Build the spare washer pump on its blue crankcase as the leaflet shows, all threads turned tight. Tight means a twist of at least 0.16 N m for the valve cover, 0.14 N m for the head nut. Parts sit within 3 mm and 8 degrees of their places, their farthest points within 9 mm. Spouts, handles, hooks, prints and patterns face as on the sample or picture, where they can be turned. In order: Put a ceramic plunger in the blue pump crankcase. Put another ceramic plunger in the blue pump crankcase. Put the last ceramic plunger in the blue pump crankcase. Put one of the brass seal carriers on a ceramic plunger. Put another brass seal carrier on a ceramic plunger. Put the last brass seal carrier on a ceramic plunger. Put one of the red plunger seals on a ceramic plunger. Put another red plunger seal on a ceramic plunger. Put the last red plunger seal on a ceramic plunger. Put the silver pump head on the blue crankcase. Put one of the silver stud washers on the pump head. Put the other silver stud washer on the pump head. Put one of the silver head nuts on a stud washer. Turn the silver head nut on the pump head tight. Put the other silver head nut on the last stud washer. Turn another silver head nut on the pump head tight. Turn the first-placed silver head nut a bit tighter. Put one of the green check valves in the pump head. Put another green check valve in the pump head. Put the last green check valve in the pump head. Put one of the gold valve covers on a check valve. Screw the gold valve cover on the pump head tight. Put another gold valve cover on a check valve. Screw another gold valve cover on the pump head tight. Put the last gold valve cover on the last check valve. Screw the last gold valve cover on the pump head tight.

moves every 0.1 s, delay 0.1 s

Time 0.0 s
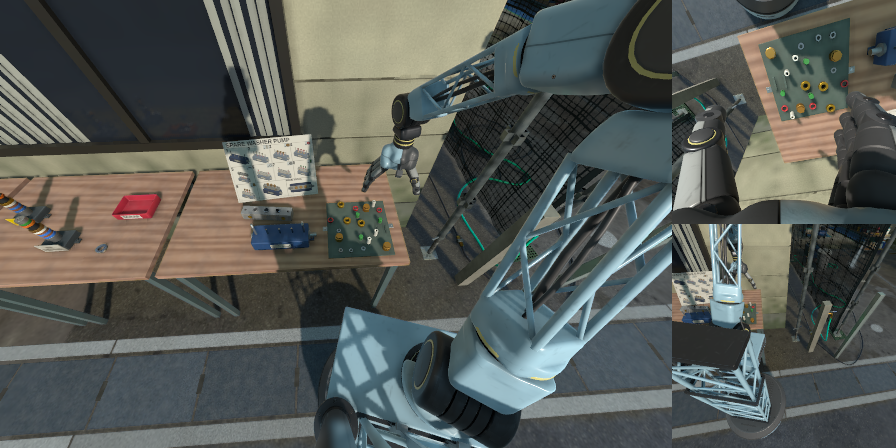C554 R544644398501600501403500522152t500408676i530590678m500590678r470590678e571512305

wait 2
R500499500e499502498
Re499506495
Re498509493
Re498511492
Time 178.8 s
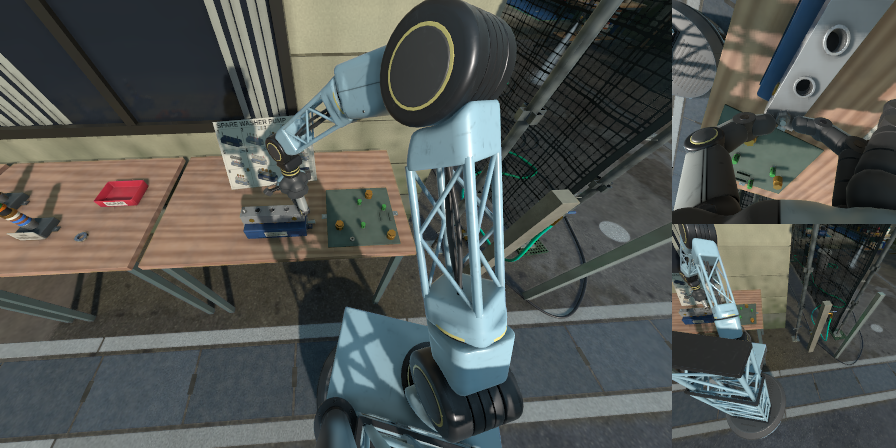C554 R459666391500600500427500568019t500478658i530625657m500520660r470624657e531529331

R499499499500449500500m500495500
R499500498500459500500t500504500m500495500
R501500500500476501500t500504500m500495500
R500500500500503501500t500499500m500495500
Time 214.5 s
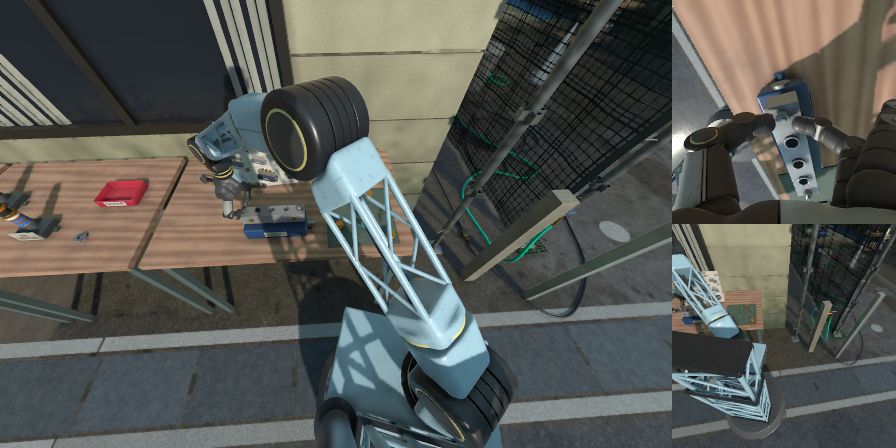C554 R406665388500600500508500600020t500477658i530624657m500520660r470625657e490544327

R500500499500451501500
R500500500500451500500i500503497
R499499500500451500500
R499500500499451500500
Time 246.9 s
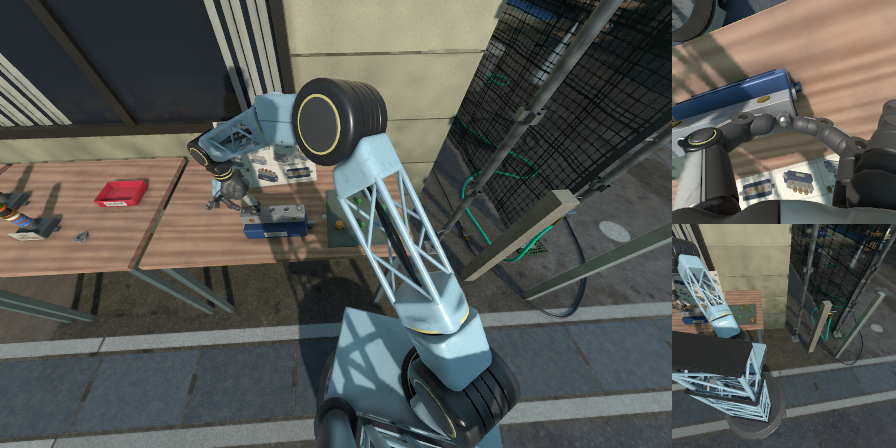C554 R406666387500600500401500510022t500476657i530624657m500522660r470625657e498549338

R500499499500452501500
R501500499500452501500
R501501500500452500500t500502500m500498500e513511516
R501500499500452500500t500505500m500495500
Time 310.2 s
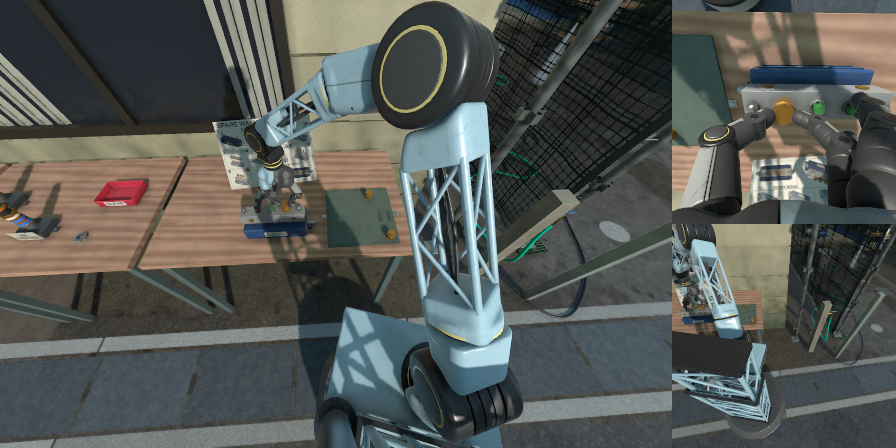C554 R446657390500600500401500515021t500476675i530595676m500521678r470599675e524528328

R501500501500551500500e487496490
R501500501500551499500
R501500501500551500500
R501500501500551500500
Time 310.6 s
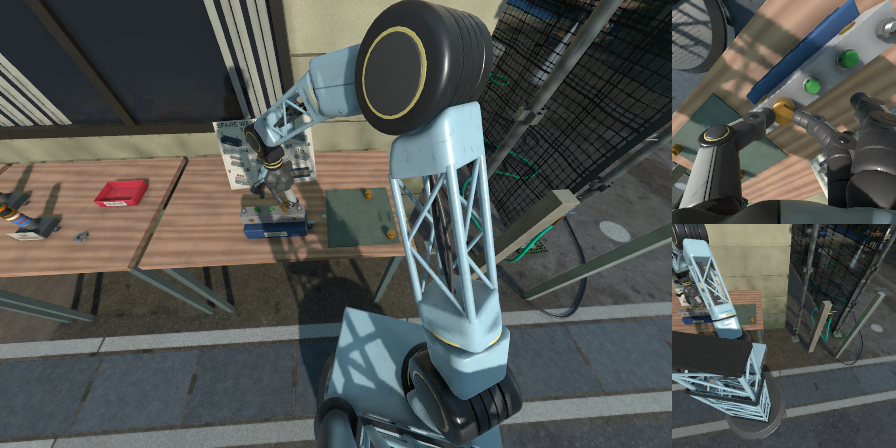C554 R446657390500600500435500576021t500476675i530595676m500520678r470599675e518526324

R501500501500550500500
R501500501500550499500
R501500501500550499500
R501500501500551499500
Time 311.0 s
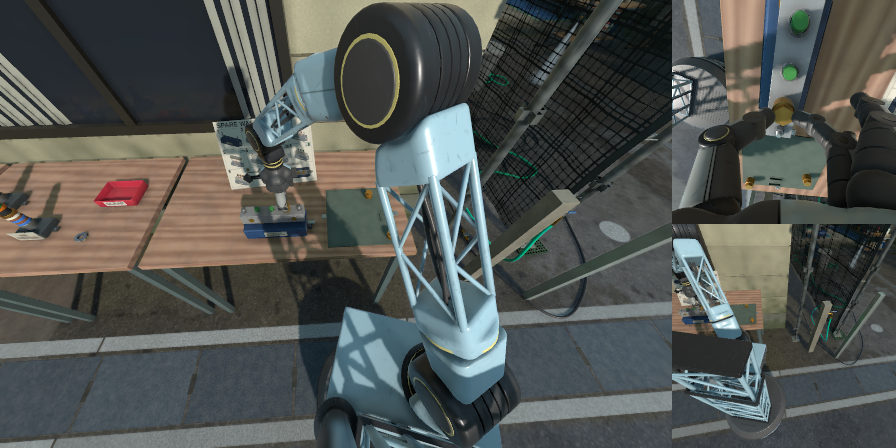C554 R447657390500600500500500600021t500476675i530595676m500520678r470599675e512525319

R501500501500551500500
R501500500500551500500
R501500500500550499500
R501500501500550499500
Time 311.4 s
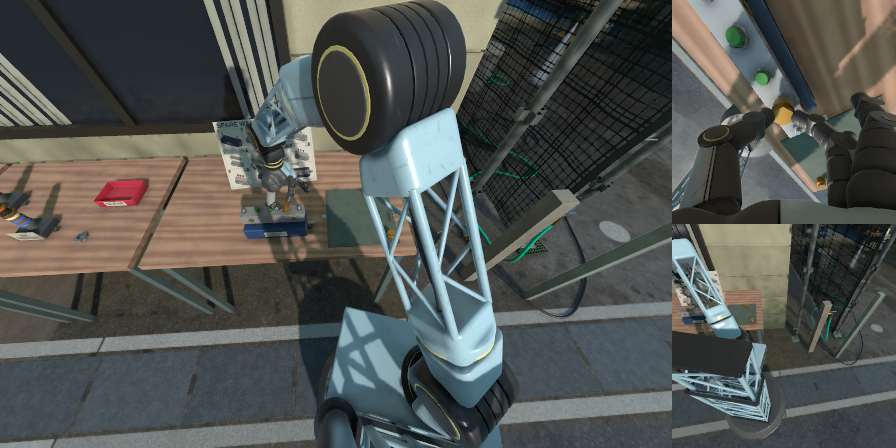C554 R447657390500600500565501576021t500475675i530595676m500519677r470599675e506525314

R501500500501550499500
R501500500501551500500
R500500501500550500500t500514495m500481493
R500500501500540500500t500506498m500491497
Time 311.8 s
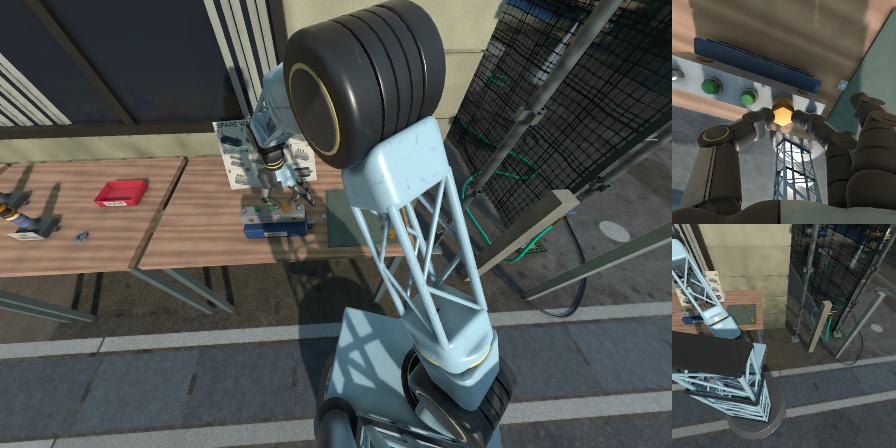C554 R447657390499600500599501515021t500475675i530595676m500519678r470599675e500525310

R500500501500525499500t500499500m500499500
R501500501500512499500m500500499
Rt500499500m500501500
hold
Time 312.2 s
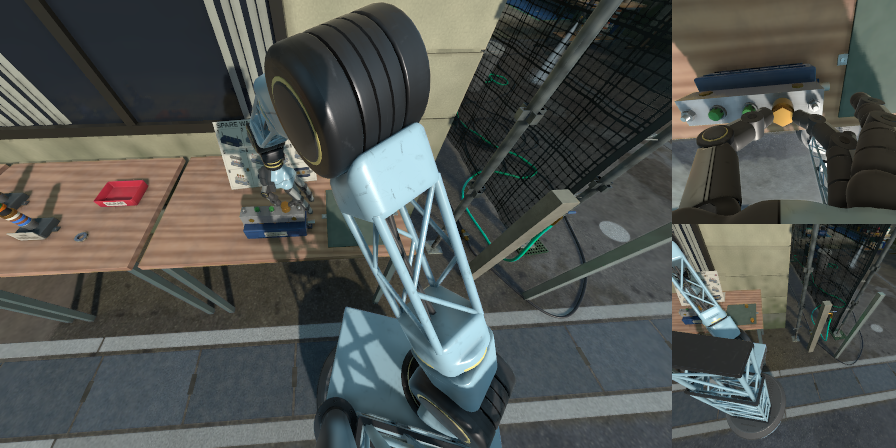C554 R447657390500600500600500491025t500473676i530595676m500521678r470599675e498525308

Rt500499500m500502500
Rt500496500m500504500
Rt500496500
Rm500502500
R500499500500489500500t500499500i500514493m500503500r500512492
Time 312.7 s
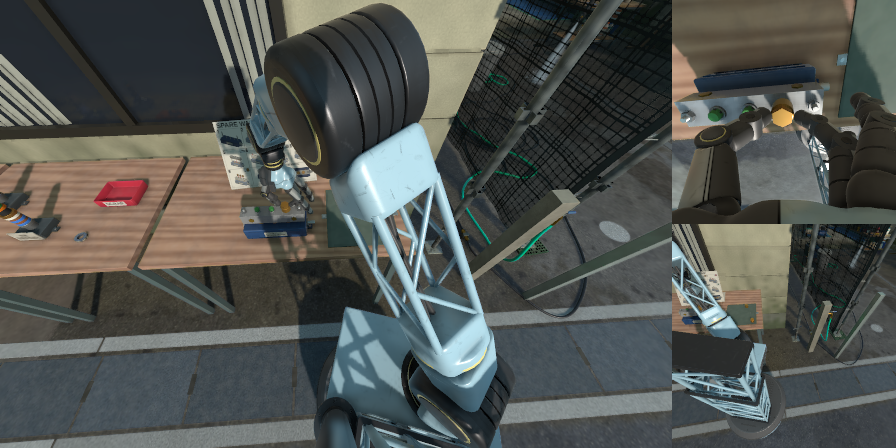C554 R447657390500600500600500492032t500469676i530595676m500525678r470599675e497525308

R499497499500470500500t500501500i500517491r500519488
R499495499500456501500t500501500i500520488r500519487
R500495500500450501500i500517488r500513490
R501496500500449501500i500513490m500501500
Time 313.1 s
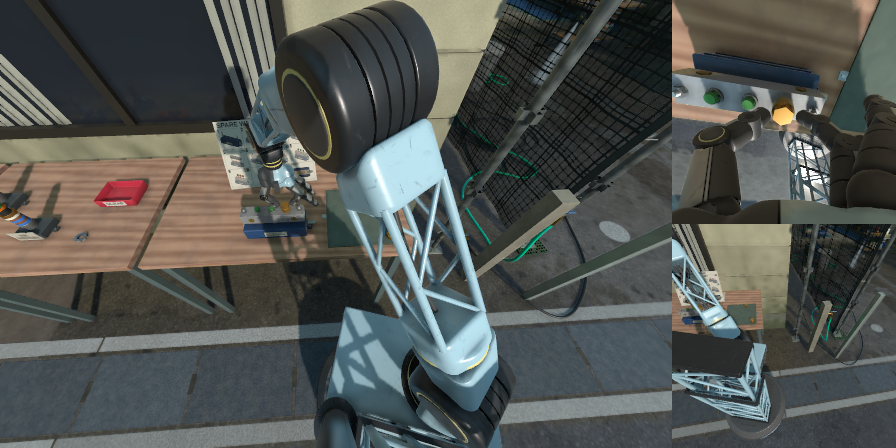C554 R447656390500600500590500543034t500470676i530616664m500527678r470618663e502524311

R500497500500449500500r500505496
R500498500500450500500i500504497
R500499500500450501500r500505496
R500500500500450501500r500504496
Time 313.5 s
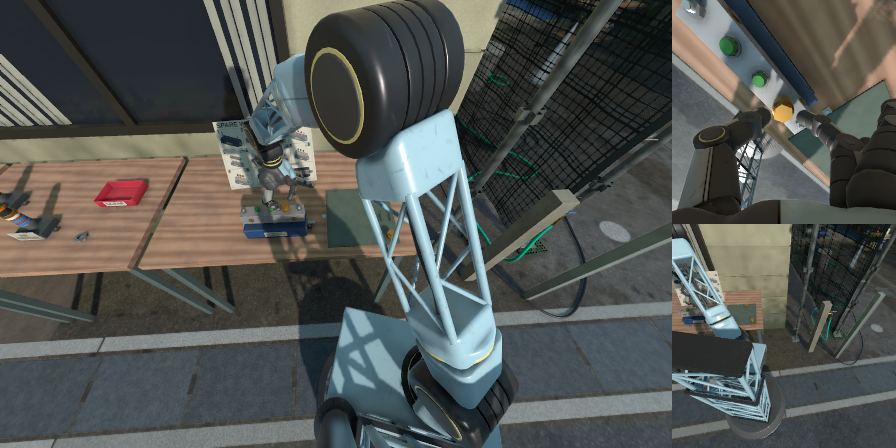C554 R447655390500600500540500592035t500470676i530625657m500528678r470622660e508524315

R501500500500450501500r500503497
R500500499500450500500
R500500500500450500500
R500500500500450500500
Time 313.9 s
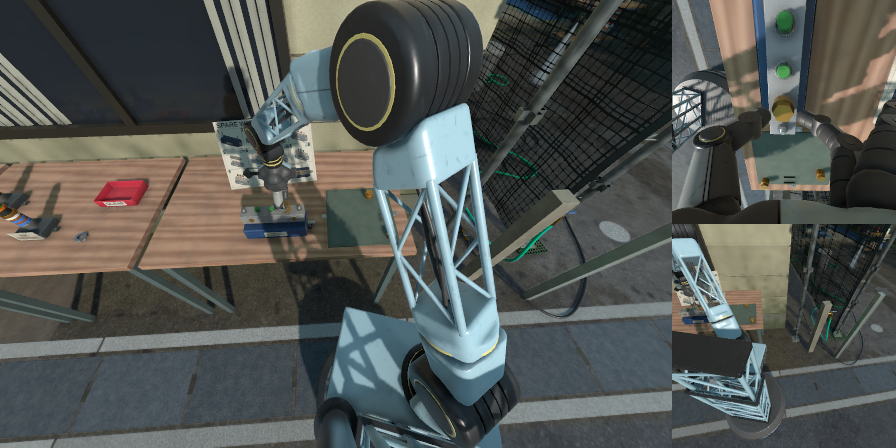C554 R447655390500600501480500598035t500470676i530625657m500528678r470624657e514525319

R500500500500450500500
R500500500499450500500
R500500500499450501500
R501500500500450501500
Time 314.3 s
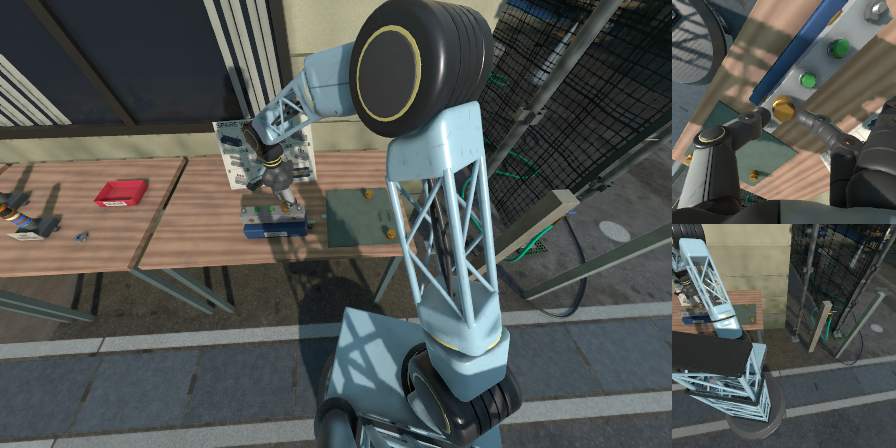C554 R446655390500600500421500561035t500470676i530625657m500528678r470624657e520526325

R501500499500450501500
R500499499500450500500
R500500500500450500500
R500500500500450500500
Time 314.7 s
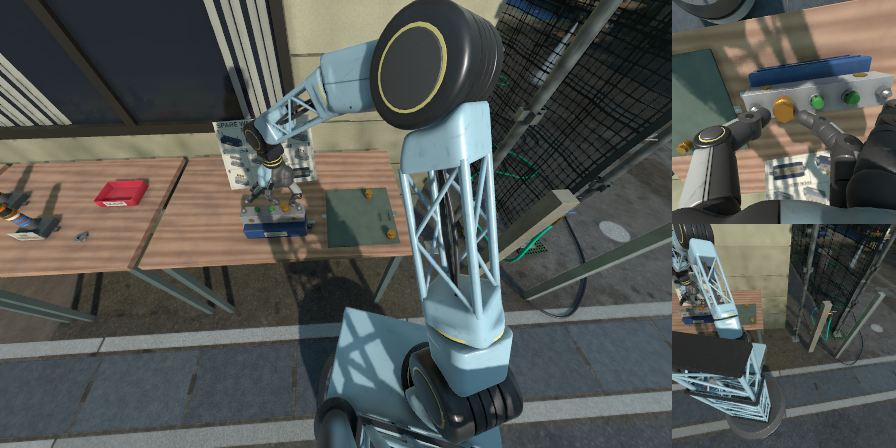C554 R446655390500600500400500495035t500470676i530625657m500528678r470625657e526528330

R500500500500450501500
R500500500500450501500
R501500500500450500500
R500500499500450500500
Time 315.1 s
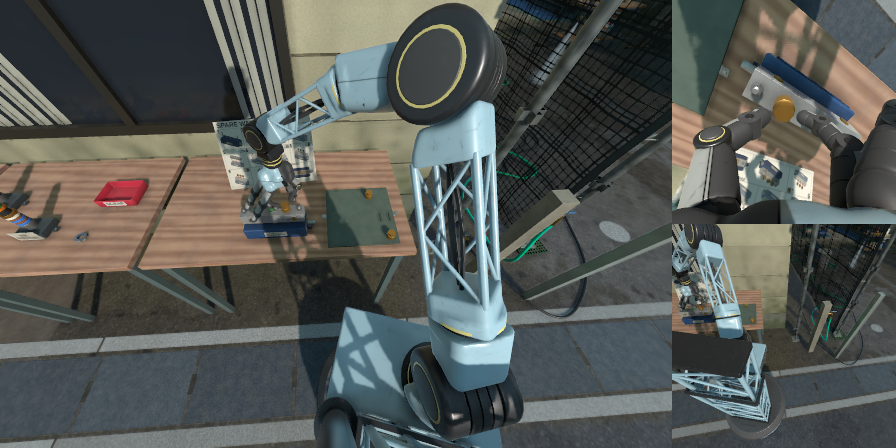C554 R446655390500600500428500431035t500470676i530625657m500528678r470625657e533531335

R500502499500450500500
R501503500500450500500e518515519
R500503500500450501500
R500504500500450501500t500501500m500499500
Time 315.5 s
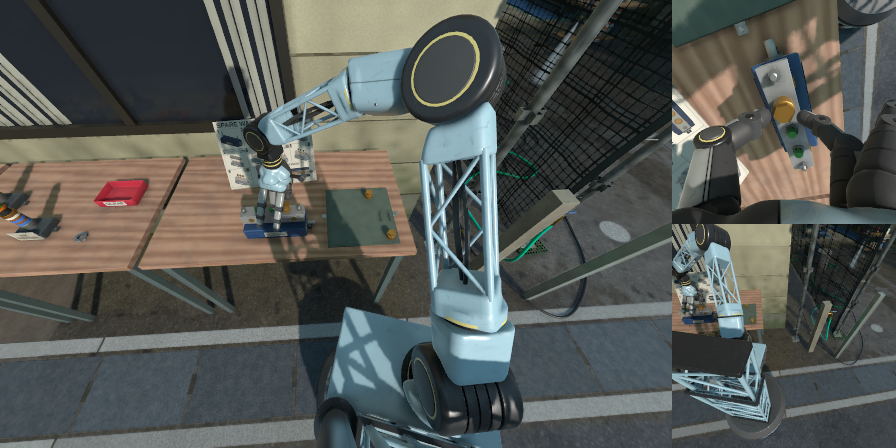C554 R447656390500600500490501400035t500470676i530625657m500528678r470625657e540537343

R500503500500450500500t500504500m500495500
R500501500500450500500
R501500500500462500500t500504500m500495500
R501500500500479501500t500504500m500495500
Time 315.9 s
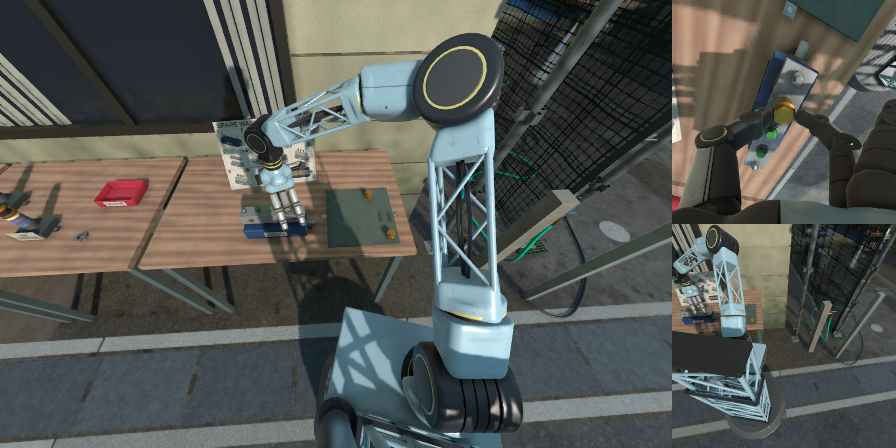C554 R447657390500600500560500420027t500473676i530625657m500524678r470625657e545543348

R500499499500505500500t500504500m500495500
R500500500500530500500t500501500m500498499
R499500500500546500500t500506498i500498502m500489496r500496503
R499500499500550500500t500511496i500494505m500481492r500493506
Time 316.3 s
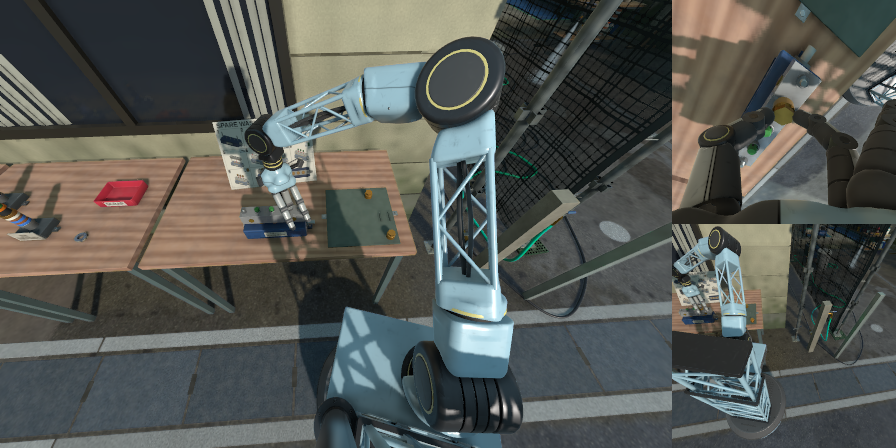C554 R447657390500600500543500410024t500475676i530624657m500522678r470624657e543540346

R500500500500550500500t500514494i500491507m500477490r500492506
R500500500500549500500t500514495i500492507m500478491r500492506
R500499500500549499500t500514495i500492506m500477491r500492506
R500499501499550499500i500492506r500492505
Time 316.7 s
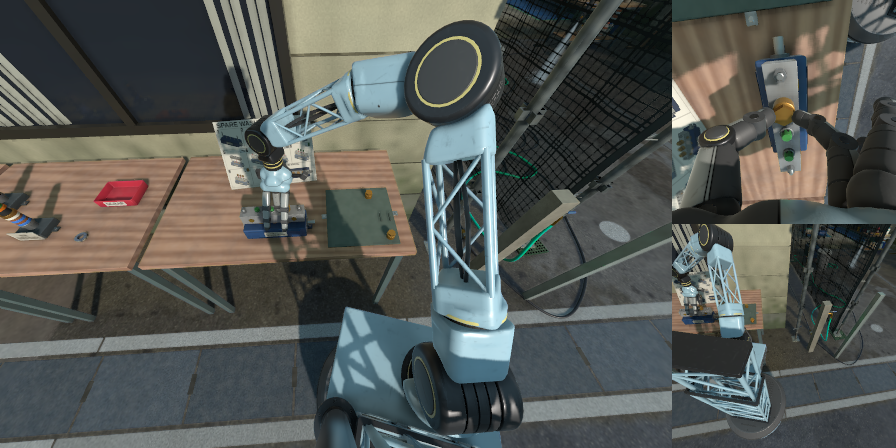C554 R446657390499600501474500403021t500476675i530616664m500521677r470615664e536535339

R500499501500550500500i500492505r500492505
R500499501500549500500i500493505r500492505
R500499500500549500500i500494504r500492505
R500500501500549500500r500492505
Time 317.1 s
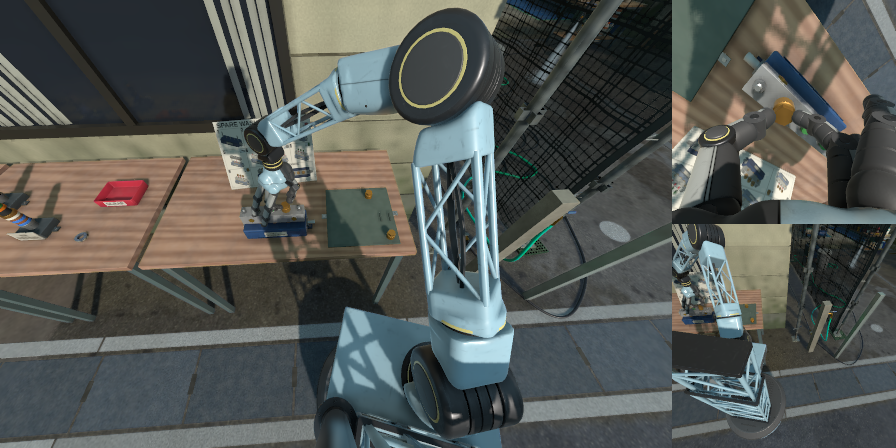C554 R446657390500600500414500450021t500476675i530606671m500521677r470604671e529531333

R500500501500549500500i500500499r500491504
R500500501500549499500i500501499r500493503
R501500501500550499500i500499500
R501500501500550499500i500495503
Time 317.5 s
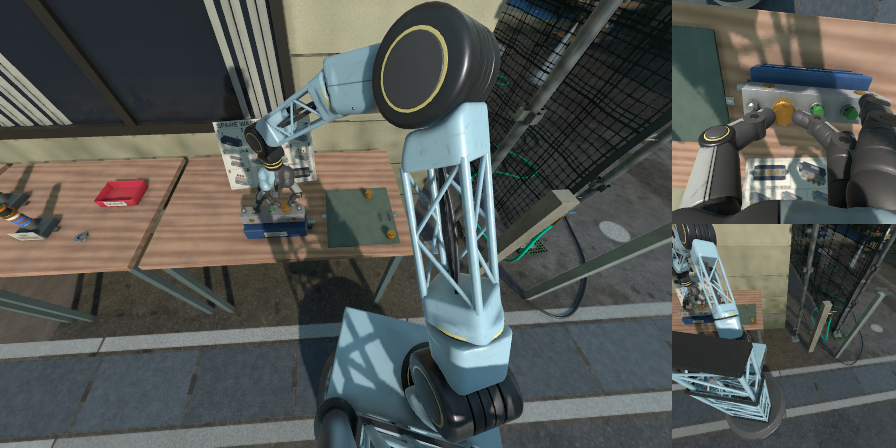C554 R446657390500600500400500508021t500476675i530605672m500521678r470596675e523528328

R501500501500549500500
R501500501500549500500e489496490
R501500501500549500500
R501500501500550499500
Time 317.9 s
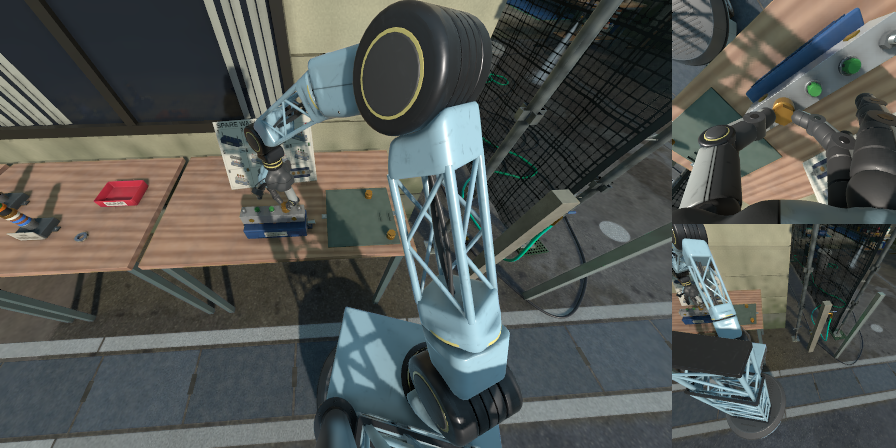C554 R446657390500600500429500570021t500476675i530600675m500521677r470595676e517526324

R501500501500550499500
R501500500500549499500
R502500500501549500500
R502500500501549500500
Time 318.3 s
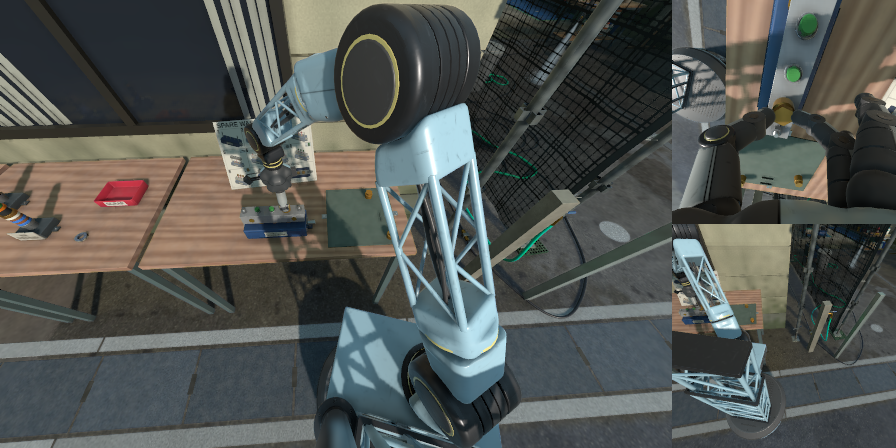C554 R446657390500600500499500600021t500476675i530600675m500520677r470595676e511525318

R501500500500550499500
R501500500500550499500
R501500500500549499500
R501500500500549500500
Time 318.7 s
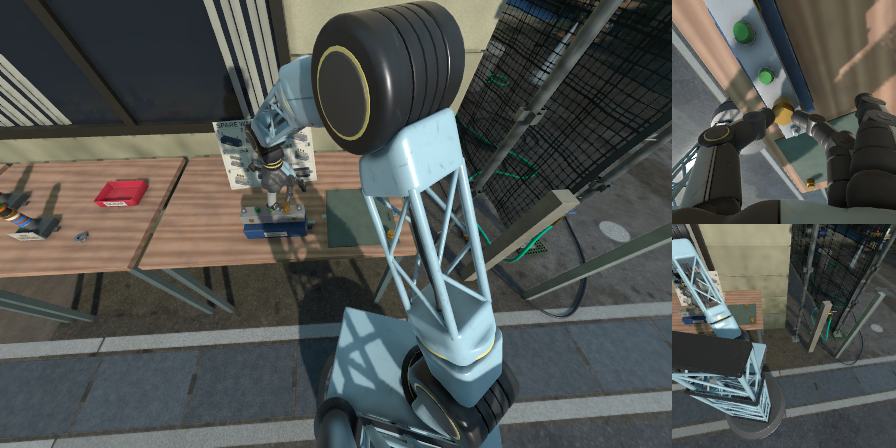C554 R447657390500600500557500582021t500476675i530600675m500520677r470595676e505525314

R501500500500549500500
R501500500501549499500
R501500500501549499500
R500500500500542500500t500508497m500489496
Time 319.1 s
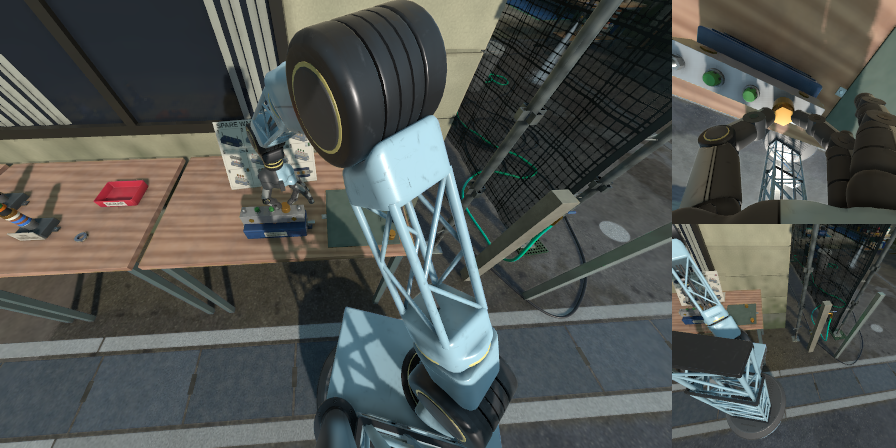C554 R447657390500600500596500527021t500476675i530600675m500520677r470595676e499525309

R500500500500528500500t500499500m500499500
R500500500500514500500m500501500
hold
R501500500500501500500t500499500
